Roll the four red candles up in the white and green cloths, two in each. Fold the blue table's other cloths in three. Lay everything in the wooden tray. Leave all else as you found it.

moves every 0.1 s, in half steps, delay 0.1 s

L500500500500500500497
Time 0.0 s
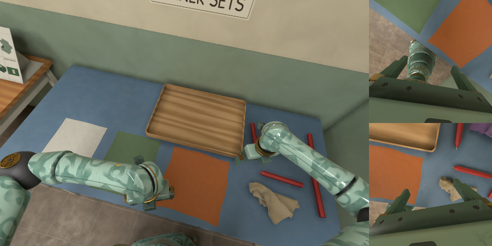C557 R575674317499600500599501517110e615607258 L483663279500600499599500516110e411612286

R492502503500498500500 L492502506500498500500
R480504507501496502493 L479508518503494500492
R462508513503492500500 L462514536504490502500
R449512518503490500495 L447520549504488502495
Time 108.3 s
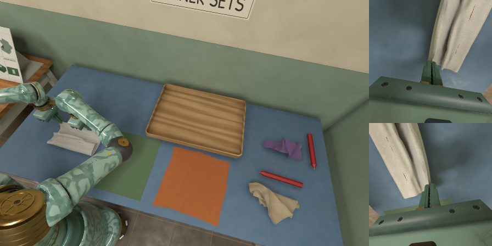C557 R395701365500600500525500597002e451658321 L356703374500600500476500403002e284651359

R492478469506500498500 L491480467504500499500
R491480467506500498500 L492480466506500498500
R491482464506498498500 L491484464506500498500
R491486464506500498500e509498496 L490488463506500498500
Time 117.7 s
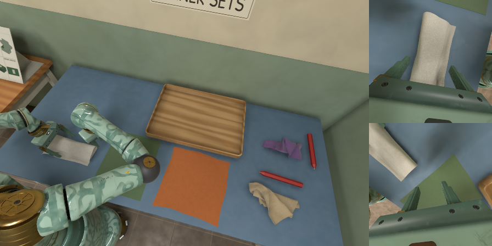C557 R421693346496600504570500571049e478650299 L371713344538592490475500403102e278673345

R525494514505518504500 L506530498
R512496506 L502516499500498497500
R504498502
R500500500500500500500
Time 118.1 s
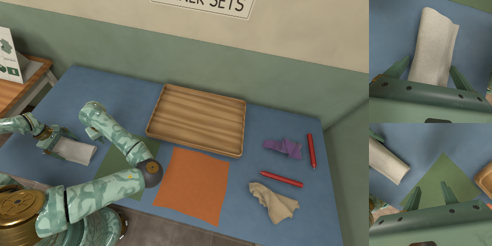C557 R424692348494600507576500565049e480649297 L372718344541591490476500403102e278675342

hold
L500498500500500500494
hold
L500500503500500500494
L501500504
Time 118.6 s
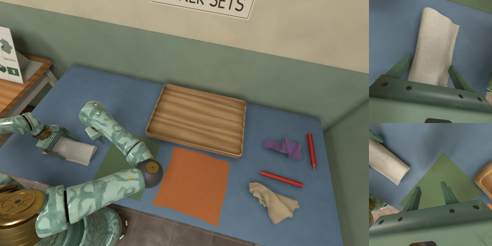C557 R424692348494600507576500565049e480649297 L372718344541591490476500403090e278675342

L502498503500500500495
L501498502
L500500503500500500494
L501500504
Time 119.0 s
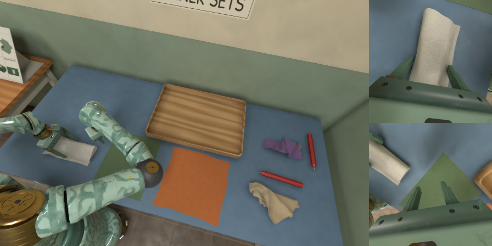C557 R424692348494600507576500565049e480649297 L372718345541591490476500403079e278675342

L501498504500500500494
hold
L500500503500500500495
L500500503
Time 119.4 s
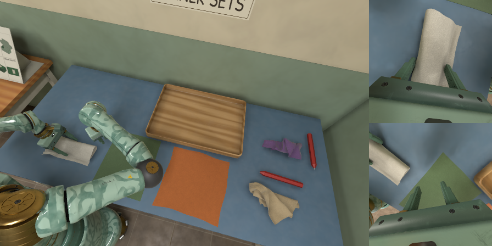C557 R424692348494600507576500565049e480649297 L372718346541591490476500403068e278675343

L501498502500500500494
L501498502
L501500502
L501500502
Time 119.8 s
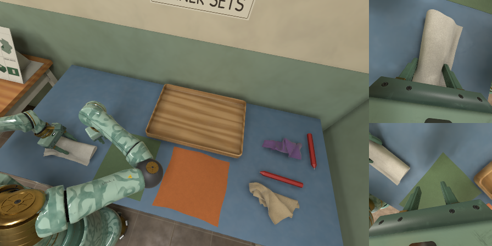C557 R424692348494600507576500565049e480649297 L372718347541591489476500403062e279675343

hold
hold
hold
L499500498500500500495
hold
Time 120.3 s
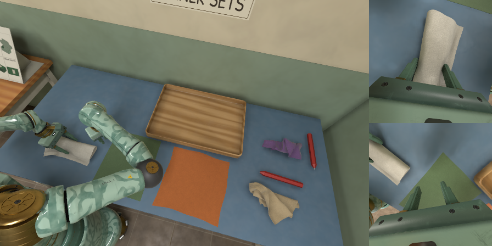C557 R424692348494600507576500565049e480649297 L372718347541591489476500403061e279675343

L500498500500500500495
L500498500
L500500500500500500495
hold
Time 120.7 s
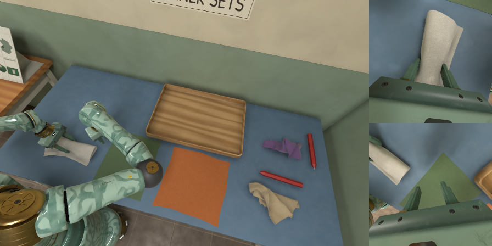C557 R424692348494600507576500565049e480649297 L372718347541591489476500403050e279675343

L499500498500500500495
hold
L500498500500500500495
hold
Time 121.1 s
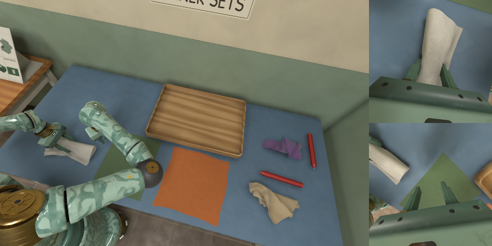C557 R424692348494600507576500565049e480649297 L372718347541591489476499403046e279675343

L500500500502500499495
hold
hold
hold
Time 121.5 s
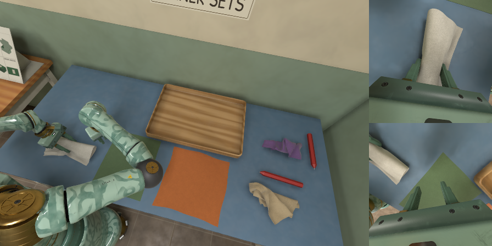C557 R424692348494600507576500565049e480649297 L372718347541590490475500403046e278675343

hold
L499496498
L499482498
L499466498500500500504
L497450500
L496440501
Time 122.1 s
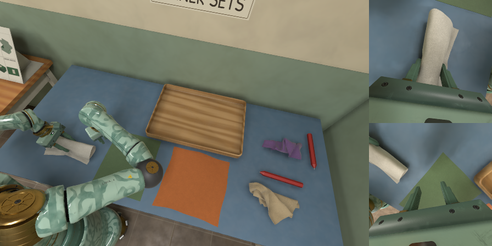C557 R424692348494600507576500565049e480649297 L372713347541590490476500403046e278672345

L494450502500494500500
L492468506498488501500
L486480518498482501500
L479482528500480500500
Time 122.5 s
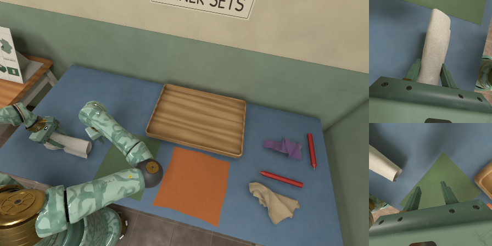C557 R424692348494600507576500565049e480649297 L371704348541591492482500402046e277667348

L471486539502478499500
L467486546500476500500
L463488554500476500500e470490492
L461490561500478500500
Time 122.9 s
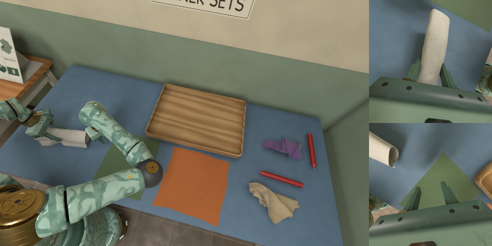C557 R424692348494600507576500565049e480649297 L365701356542591498496500400046e272665348

L457492564500478500500
L455490568502476499500
L455492570502476499500
L456492569500478500500
